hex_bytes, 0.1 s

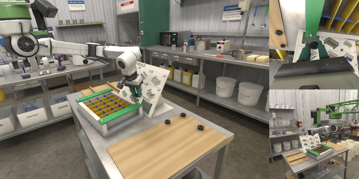R -12 376 806, 18 94 28, -85 1 53, 29. Base. Camera 526, -3 39 92, 100 7 0

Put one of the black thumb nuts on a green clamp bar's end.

7C591781D7BF801753FED800800800
